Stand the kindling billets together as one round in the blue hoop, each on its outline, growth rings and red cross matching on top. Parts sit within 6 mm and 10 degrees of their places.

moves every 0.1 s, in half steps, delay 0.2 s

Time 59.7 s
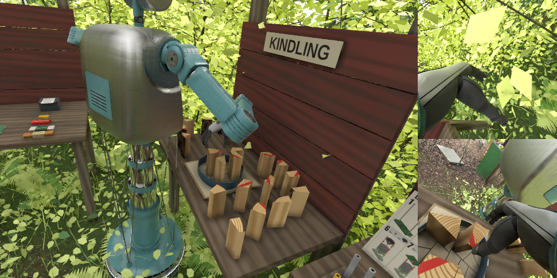C528 R520629484501600501401501487070t515504625i522589625m504589626e533576421 L394615642500600500479500402096t515512623i521394624m504394625e331539584

Re513522497 Le490540487
Re513520497 Le492542488
Re513520497 L500500500e495540491
Re514520499 Le495538491
R500502500e511518499 L500502500e496534492
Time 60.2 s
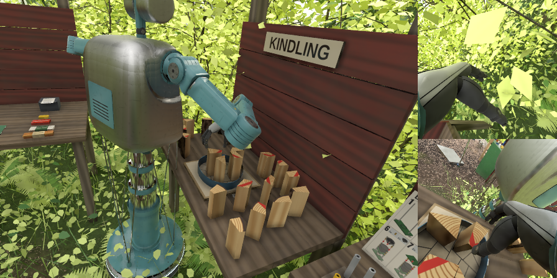C528 R520629484501600501401501487070t515504625i522589625m504589626e536581421 L394614643500600500479500402096t515512623i521394624m504394625e328549581

Re508514499 Le497528495
Re506510499 L500500500e500520497
Le498512499
hold
hold
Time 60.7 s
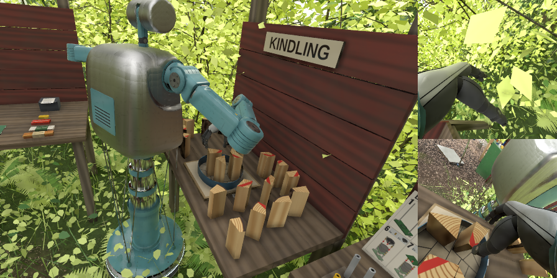C528 R520629484501600501401501487070t515504625i522589625m504589626e539585421 L394615642500600500479500402096t515512623i521394624m504394625e328556579

hold
hold
R503502518500508500500t500503500i499496500m500497500
R508502543500518500500t500509500i499494500m500495500
R514500580500536500500t500504500
R518500609500550500500t500504500i500494500m500495500
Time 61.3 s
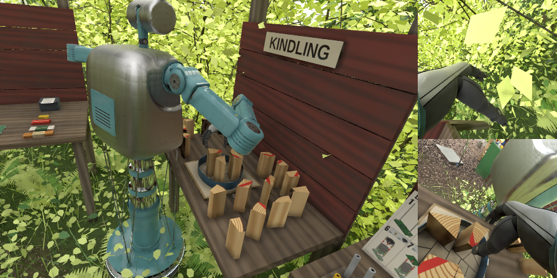C528 R520629486501600501400501491067t515505625i521587625m504588626e539588424 L394615642500600500479500402096t515512623i521394624m504394625e328556579

R521500627502558501500t500504500m500495500
R523500634502560501500
R524500637500562500500t500501500m500499500
R524500637501564498500t500506499i500495500m500497499
R524500637501564498500t500501500i500499500m500499500
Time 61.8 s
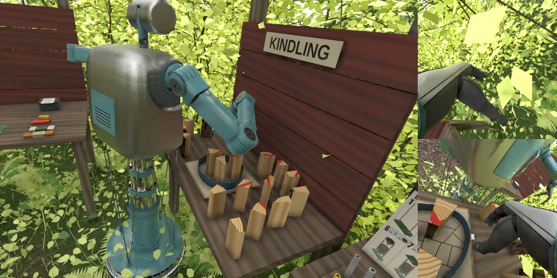C528 R525629513500600500405500532053t515512625i521580625m505581626e540599441 L394615642500600500479500402096t515512623i521394624m504394625e328556579

R524500637503562500500t500507499i500495499m500496499e486522595
R524500637503562500500t500498500i500502500m499500500e480516595
R525500636503564500500e480508595
R525500636501564498500e479502597
R525500636501564498500m500501500e473494600
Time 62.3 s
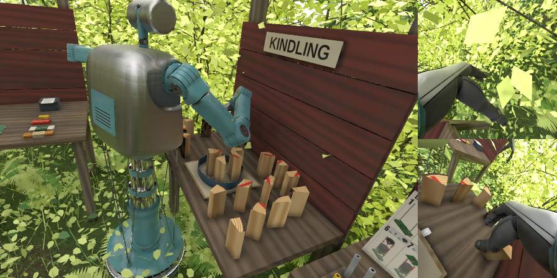C528 R532629553500600499442501582046t515516624i521577625m504578625e537605472 L394615642500600500479500402096t515512623i521394624m504394625e328556579

R526502637501564498500i500501500
R525508636503562500500
R523514631503560500500e470462598
R522518623503556497500e467452595
R520516592503544497500e466458575
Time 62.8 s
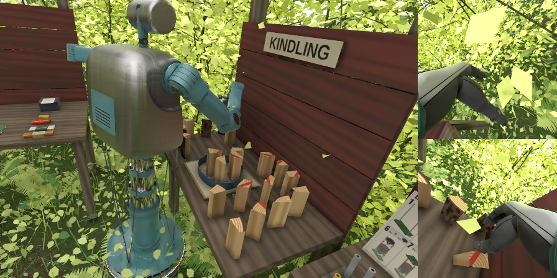C528 R537629585499600499490501600051t515514624i521580625m504580625e531601495 L394615642500600500479500402096t515512623i521394624m504394625e328556579

R511512559503530497500e470470551
R507508526e485486524
R504504508
hold
hold
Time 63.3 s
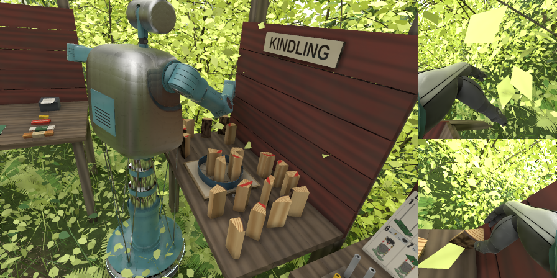C528 R541632607500600500524500597051t515514624i521580625m504580625e523591513 L394615642500600500479500402096t515512623i521394624m504394625e328556579

R501502498500502500500
hold
hold
hold
R500508500
R501516498499500502500
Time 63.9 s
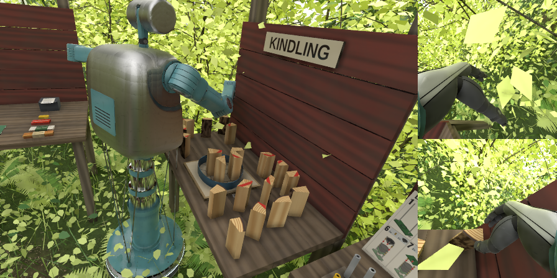C528 R541633607500600500524500597051t515514624i521580625m504580625e523592512 L394615642500600500479500402096t515512623i521394624m504394625e328556579

R501526498
R500530500
R500526500
R500520500
hold
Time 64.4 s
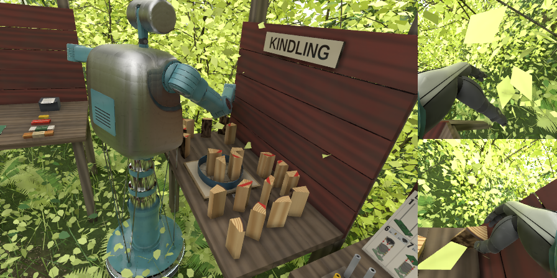C528 R542639606499600500525500597051t515514624i521580625m504580625e522593513 L394615642500600500479500402096t515512623i521394624m504394625e328556579

hold
hold
Rt500506500i500495500m500495500
Rt500511500i500489500m500489500
Rt500512500i500488500m500488500
Rt500511500i500488500m500488500
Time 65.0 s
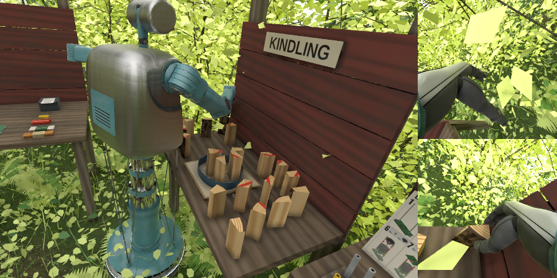C528 R541640606499600500524500597047t515516624i521578625m504578625e522593513 L394615642500600500479500402096t515512623i521394624m504394625e328556579

Rt500501500i500499500m500501500
Rt500509498i500496499m501500499
Rt501517496i499492497m501499498
Rt501518495i499489497m501496498
R500490500t502519495i499486496m500492498
